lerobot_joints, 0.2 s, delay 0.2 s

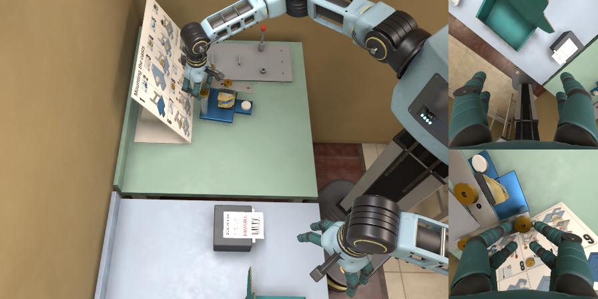R joints -7 82 -4 76 -95 77 145, 377 -606 145, 0 1 -100, 94 35 0, 33, tips 18 -25 131, 19 25 131, -19 18 130, -19 -18 129. L joints 108 13 -94 70 -73 96 -33, 519 32 385, 0 0 -100, 0 -100 0, 112, tips 19 66 131, 19 -66 131, -19 -66 131, -19 66 131. Torso joints 852. Camera 799 17 1139, -31 -35 -88, -78 63 2
{"right_j1.pos": -7.2, "right_j2.pos": 81.6, "right_j3.pos": -3.6, "right_j4.pos": 75.8, "right_j5.pos": -95.3, "right_j6.pos": 77.3, "right_j7.pos": 145.4, "right_grip.pos": 29, "right_thumb_x.pos": 18.3, "right_thumb_y.pos": -24.6, "right_thumb_z.pos": 131.1, "right_index_x.pos": 18.6, "right_index_y.pos": 24.5, "right_index_z.pos": 131.3, "right_middle_x.pos": -18.6, "right_middle_y.pos": 17.9, "right_middle_z.pos": 129.6, "right_ring_x.pos": -18.6, "right_ring_y.pos": -17.6, "right_ring_z.pos": 129.4, "left_j1.pos": 108.4, "left_j2.pos": 13.4, "left_j3.pos": -94.0, "left_j4.pos": 70.1, "left_j5.pos": -73.3, "left_j6.pos": 96.4, "left_j7.pos": -33.0, "left_grip.pos": 100, "left_thumb_x.pos": 18.6, "left_thumb_y.pos": 66.1, "left_thumb_z.pos": 131.0, "left_index_x.pos": 18.6, "left_index_y.pos": -66.1, "left_index_z.pos": 131.0, "left_middle_x.pos": -18.6, "left_middle_y.pos": -66.1, "left_middle_z.pos": 131.0, "left_ring_x.pos": -18.6, "left_ring_y.pos": 66.1, "left_ring_z.pos": 131.0, "t1.pos": 852.5}

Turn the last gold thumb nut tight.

{"right_j1.pos": 1.3, "right_j2.pos": 79.9, "right_j3.pos": -10.3, "right_j4.pos": 76.9, "right_j5.pos": -97.6, "right_j6.pos": 78.8, "right_j7.pos": 91.2, "right_grip.pos": 28, "right_thumb_x.pos": 18.3, "right_thumb_y.pos": -24.0, "right_thumb_z.pos": 131.0, "right_index_x.pos": 18.6, "right_index_y.pos": 23.9, "right_index_z.pos": 131.3, "right_middle_x.pos": -18.6, "right_middle_y.pos": 24.0, "right_middle_z.pos": 131.2, "right_ring_x.pos": -18.6, "right_ring_y.pos": -23.1, "right_ring_z.pos": 130.4, "left_j1.pos": 108.5, "left_j2.pos": 13.5, "left_j3.pos": -94.0, "left_j4.pos": 70.2, "left_j5.pos": -73.2, "left_j6.pos": 96.4, "left_j7.pos": -32.9, "left_grip.pos": 100, "left_thumb_x.pos": 18.6, "left_thumb_y.pos": 66.1, "left_thumb_z.pos": 131.0, "left_index_x.pos": 18.6, "left_index_y.pos": -66.1, "left_index_z.pos": 131.0, "left_middle_x.pos": -18.6, "left_middle_y.pos": -66.1, "left_middle_z.pos": 131.0, "left_ring_x.pos": -18.6, "left_ring_y.pos": 66.1, "left_ring_z.pos": 131.0, "t1.pos": 852.5}
